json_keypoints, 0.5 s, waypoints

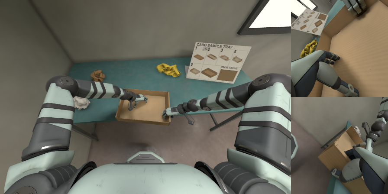R 400 -155 819, 1 12 -99, 9 99 12, 14, tips 14 26 103, 19 53 104, 4 53 103, -10 53 101. L 516 36 811, 2 -2 -100, -46 89 -3, 81, tips 14 14 102, 17 -87 105, 4 -94 103, -10 -90 103. Base. Head 0 55. Camera 121 -1 1466, 57 0 -82, 0 -100 0
{"right": {"points": [398.9, -169.7, 938.5, 398.6, -172.1, 817.4, 401.6, -138.3, 821.5], "thumb": [13.6, 26.0, 103.2], "index": [19.4, 52.6, 103.5], "middle": [3.8, 53.2, 102.7], "ring": [-10.0, 52.9, 100.7]}, "left": {"points": [513.9, 39.0, 930.8, 493.0, 81.0, 809.5, 539.5, -8.2, 812.3], "thumb": [14.0, 14.2, 101.8], "index": [17.3, -87.0, 104.6], "middle": [3.5, -93.9, 103.4], "ring": [-10.2, -89.9, 102.5]}, "base": [0.0, 0.0, 0.000], "head": [0.000, 0.959]}

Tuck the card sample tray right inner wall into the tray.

{"right": {"points": [400.8, -168.8, 935.9, 400.1, -163.5, 815.6, 401.9, -143.6, 818.2], "thumb": [17.6, 60.8, 84.3], "index": [17.0, 34.3, 95.1], "middle": [3.7, 46.7, 100.1], "ring": [-10.1, 48.4, 99.7]}, "left": {"points": [513.3, 41.7, 916.6, 491.0, 84.2, 796.4, 535.8, -1.9, 796.8], "thumb": [12.9, 6.8, 104.0], "index": [17.3, -86.0, 104.9], "middle": [3.4, -88.7, 105.5]}, "base": [0.0, -0.1, 0.000]}
